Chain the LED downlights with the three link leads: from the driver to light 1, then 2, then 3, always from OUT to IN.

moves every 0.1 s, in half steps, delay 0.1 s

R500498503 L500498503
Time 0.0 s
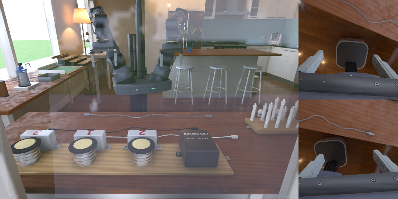C521 R440547505500600500404500472110e417475579 L535551528500600500404500472110e557476602

B504499497
B515498489
B529496477
B542494467
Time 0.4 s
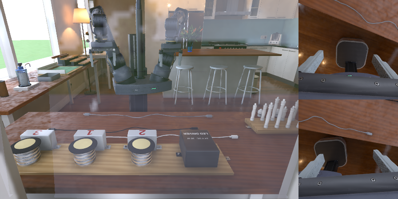C521 R437547502500600500403500475110e417475576 L533551522500600500403500475110e557476594

B554491458
B559490454
R500500500 L500500500 B562489451
B559490453
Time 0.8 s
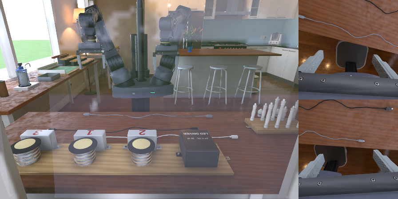C521 R423547484500600500401500488110e413475561 L522551491500600500401500488110e554476561

B555491457
B545493465
B533494474
B519497485
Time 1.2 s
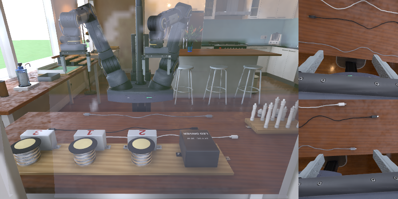C521 R409547471500600500400500499110e408475550 L508551467500600501400500499110e549476534

hold
hold
hold
hold
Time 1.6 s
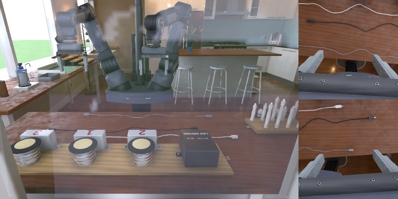C521 R410547472500600500400500499110e408475549 L508551468500600500400500499110e549476533

hold
hold
hold
hold
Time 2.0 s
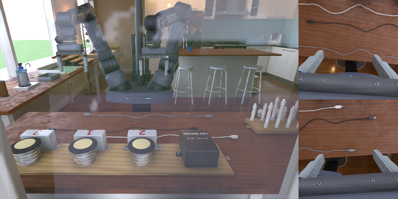C521 R409547471500600500400500499110e408475548 L508551467500600500400500499110e549476532

R493512498498506501500 L513510500499494498500
R485526491497514503494 L526522494497484497494
R476540486494526505500 L542536492495474494500
R472546484493532508484 L549542491492468493484
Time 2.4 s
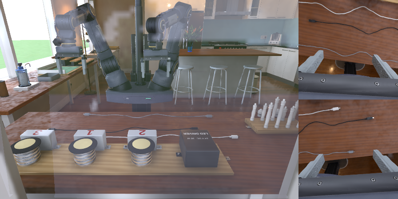C521 R406554469497600497401498512099e408475547 L514557466503600498401503486110e549476532

R470548486493536508500 L551544490492466493500
R472548484492536506490 L549542491492464493479
R470546486491536508500 L548542492492464493500
R473544486491536508491 L545540492492464493491
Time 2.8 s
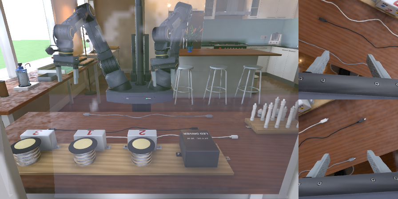C521 R400563465492600494406494535084e409476542 L523565464508600494407506463084e550476532

R474542487492536509500 L543538493494464492500
R474544487493536508491 L545540492492462491491
R474540487492534506500 L542538492491464492500
R476538489491536508491 L541536493492464493491
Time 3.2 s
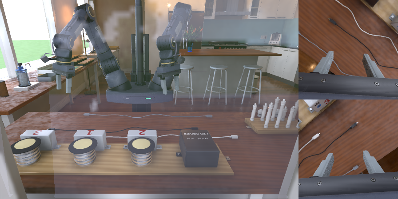C521 R394573462484598492421492561059e410477536 L533575461516598492423508437059e548477529

R476540489491536508500 L539536494492464493500
R477540488493536508491 L539536494492464491491
R477542488493536508500 L539538494492464491500
R478540489492536509491 L539538494492464493490
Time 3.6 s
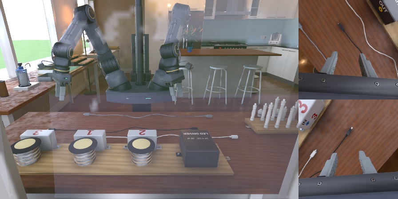C521 R389581459477597492438492578048e412479528 L540582460523597493440508421048e545478525

R477540490491536508500 L542540494492464493500
R477542490492536506500 L542540494492464493500
R476546489492536506500 L540542496491464492500
R477548490492536509500 L540544496492464491500
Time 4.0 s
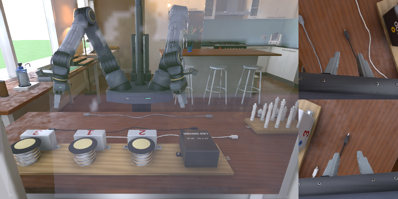C521 R384590457470595494460494592039e416483519 L548590458530595494463506407037e541481519

R477548490492536509500 L540546496494464492500
R477550490491536508497 L542550494492464493500
R478554492492536506500 L539554494492464493500
R482556494492532506500 L533556496492466493500
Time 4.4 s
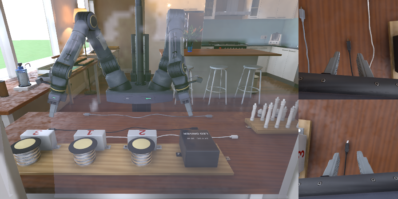C521 R379601455464593497486498599039e420490507 L557601457536593498488503401037e536487510

R486550496494524505500 L524552498495476494500
R493536498495514504500 L514538499496486495500
R498518501498506501500 L507520502
hold
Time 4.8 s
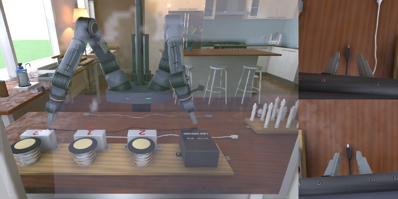C521 R378610454461592499499500600036e423496500 L560610456539592501501500400037e533493503

R500498503
R500498503500500500500
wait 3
R501498502
hold
R503496503 L500498503
hold
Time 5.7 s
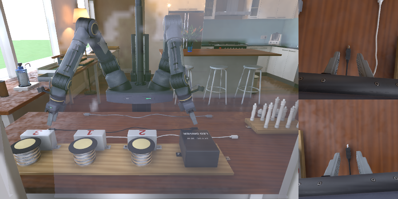C521 R378609454461592499499500600036e423496501 L560610456539592500501500400037e533493503

hold
L501498502
R498500501500500500497 L501500502500500500495
R497508503 L504508502
R496518501 L506518501500500500490
R494530499 L506528501
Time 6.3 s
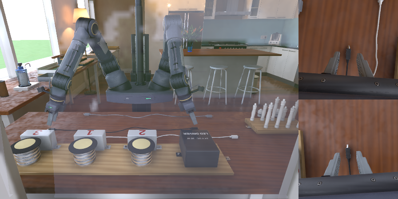C521 R377611454461592500499500600036e423497499 L561611456539592501501500400031e533494502

R494536499501502502495 L506536501500498500500
R496534501 L504534502
R498528501498500501500 L501526502
R500518503 L501516502498500501500
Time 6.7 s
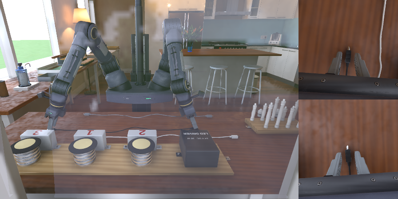C521 R376618453461592501500499600029e423502495 L562618456539592501502500400027e531498498

R500510503 L501510502
R501502502
hold
R501498502500500500471 L498498501500500500472
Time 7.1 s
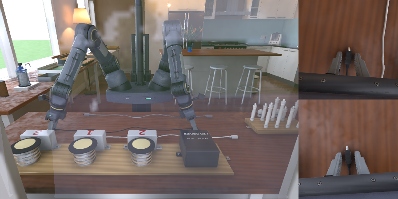C521 R376620454461592500499500600029e423503494 L562620456539592501502500400027e531499497

hold
hold
R501498502 L501500502
hold
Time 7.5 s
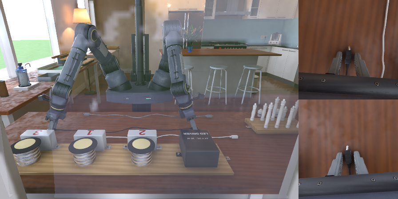C521 R376620454461592500499500600013e423503494 L561620456539592501502500400024e531499497

hold
hold
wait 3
R504488502 L500488500
R508476501500498500500 L499478498500502500500
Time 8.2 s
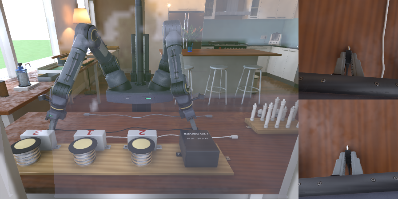C521 R376620454461592500499500600012e423503495 L562620456539592501502500400012e532499498

R526460497500488500500 L498468494500512500500
R542452494500478500500 L496466488500522500500
R559452491500468500500 L495468484500532500500
R564462490500464500500 L492476483500538500500e517482517
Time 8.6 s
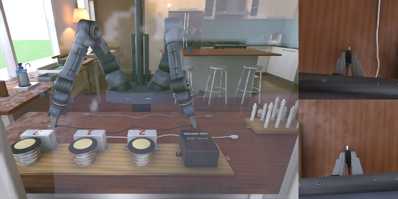C521 R382612452461592495489500599012e427495500 L561613454539592497491500400012e533495502

R568470489500460500500 L491482482500540500500e520486515
R565476488500460500500 L493484482500540500500
R565480488502460499500 L493484482500540500500
R562482488502462499500 L492486481498540501500
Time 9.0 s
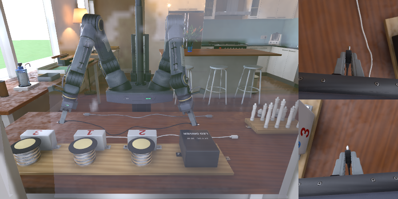C521 R396606450464592485461500592012e430490506 L559610450536592486463500407012e537492505

R560484488500462500500 L491488482498538501500
R560488488499462498500 L491488482500538500500
R560488488499460498500 L491490482499538498500
R560490488500460500500 L491492479499540498500
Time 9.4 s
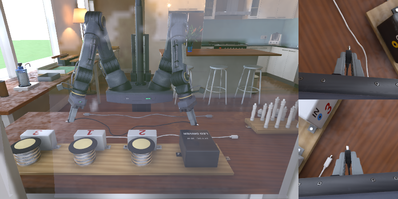C521 R410603446471592474434500575012e432487510 L557607445530592475436500423012e541490507

R561492489500460500500 L489492480500540500500
R562492488500462500500 L491494482500540500500
R561492486499462498500 L489494480498540501500
R563494485499460498500e486500499 L489494480498540501500
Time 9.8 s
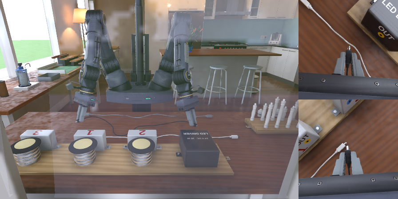C521 R423601444479592467416500554012e432486511 L555606441522592467416500445012e547490508

R563496485500460500500 L489496480500540500500
R564500484500460500500 L488498479500540500500
R566504480500462500500 L490500478500538500500
R568506476500462500500 L490500478500538500500
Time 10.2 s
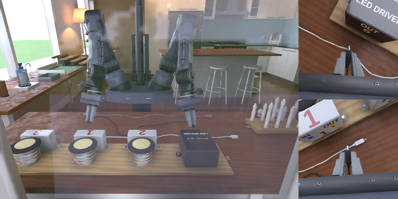C521 R435601440488592463405500531012e430487510 L553606437513592463405500468012e555492508

R566514470500460497500 L490504478500540500500
R558524463500462497500 L491506476498538501500
R537530463499474498500 L494510479498530501500
R519528469500486500500 L496510485500518500500
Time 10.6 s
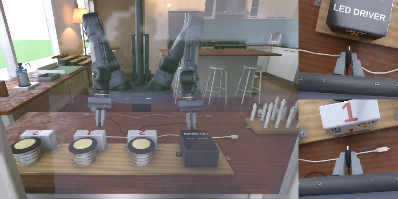C521 R448606432499592461400500503012e429493503 L551607431501592461400500496012e564497507

R505516483500494500500 L498504494500508500500
L497500500
hold
hold
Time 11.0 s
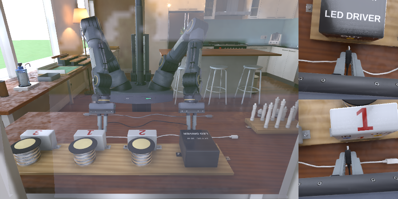C521 R449608430500592461400500500012e429495500 L550608430500592461400500500012e566498506

hold
hold
L498498501
R497498503
hold
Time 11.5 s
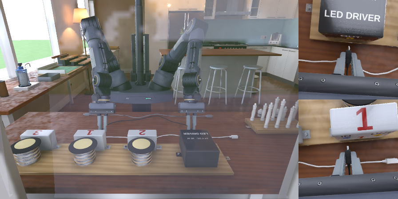C521 R449608430500592461400500500012e429495500 L550608430500592461400500500012e566498506

hold
hold
R501498492 L498498494
R502500483498500501500 L497500484
R502500480 L498500481502500499500
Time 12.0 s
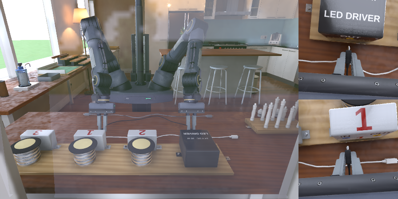C521 R449608429500592461400500500012e428496499 L550608429500592461400500500012e566499505

R503498485 L500498484
R500498490 L500496484
R500498490 L499498486
R498498488 L499498486
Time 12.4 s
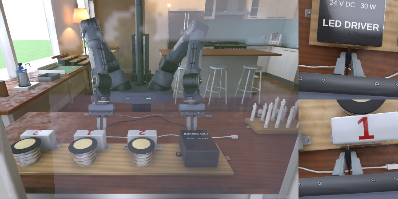C521 R449608425500592461400500500012e428498498 L550608425500592462400500500012e566501503

R500498487 L498500481
R500498484 L500500477
R501498482 L500500474
R501498479 L500500474
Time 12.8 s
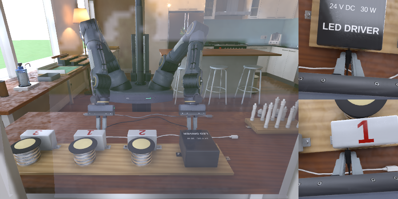C521 R449608424499592462400499500012e428499497 L550608424500593463400500500012e566503502

R501498479 L499500483
L499500496
R500498484 L498500504
R499498493 L498500507
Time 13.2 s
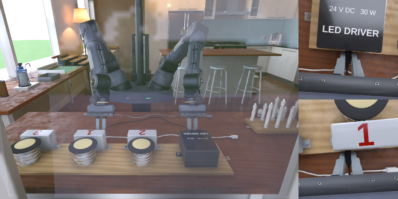C521 R449608423499593463400499500012e427500497 L550608423500592462400500500012e566502502

R500498503
R498498504
hold
hold
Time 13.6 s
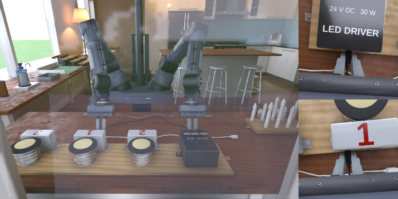C521 R449609423500592461400500500012e428499497 L550608423500592461400500500012e565502502

R501498504
R501498504499500498520 L499498506500500500520
R500498503 L498498504
R500498503500500500500
hold
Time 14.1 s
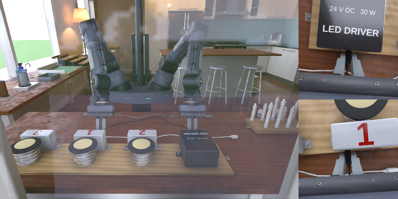C521 R449609423500592461400500500020e428498497 L550609423500592461400500500017e565501502

hold
hold
hold
hold
R496478508 L505480506
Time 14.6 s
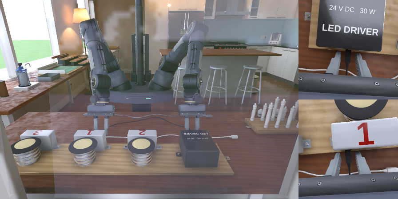C521 R449608423500592461400500500032e428498497 L550608423500592461400500500032e565501503

R493460513500502500500 L511462514
R484448521499510498500 L528450519500488500500
R475452523499520498500 L542454520500476500500e507474531
R469464522499530498500 L549466517500466500500e500480523
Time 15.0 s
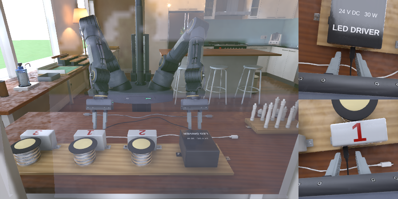C521 R446599427498592460400501507032e426492504 L555600426503592461400500492032e567496509

R471480518499536498503 L550478514500464500503
R471488515499538498500 L548486512500462500500
R472492513499540498500 L546490512500462500500
R470496514499540498500 L546494512500460500500
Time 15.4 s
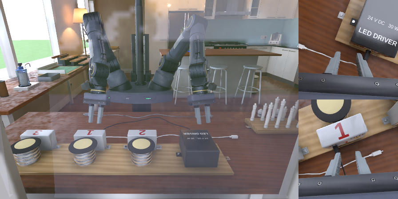C521 R440596430488592461406502534032e431489507 L566597429513592464406500465035e565493511

R473500514497540500500e520498502 L544496510499460498500
R474502513497538500500e520500499 L544498510499462498500
R473502511497538497500e522502498 L543500512500462500500
R473502511497538497500e523504497 L542502510500462500500
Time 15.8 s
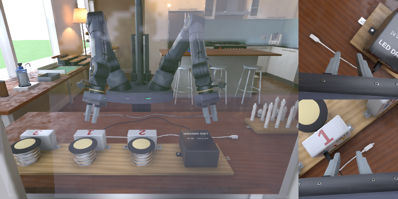C521 R434597432479591465419504559035e435488508 L575597431523592469420500440035e562493510

R474504513499540498500e522506492 L542502510500462500500
R476508512499540498500 L540502511500462500500
R476510512499538498500 L540506511502462499500
R476510512497538500500 L542508510502460499500
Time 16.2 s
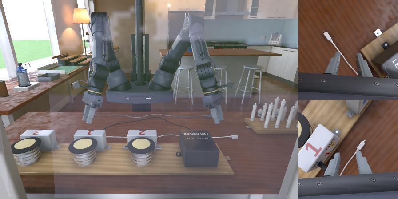C521 R429599434471591471439506579035e440489506 L584598433531592477439500420035e561494507

R476512512496540498500 L542508510499460498500
R478514510497538497500 L540510511499462498500
R478516510497540497500 L542512510500462500500
R479518509499538498500 L542516510500462500500
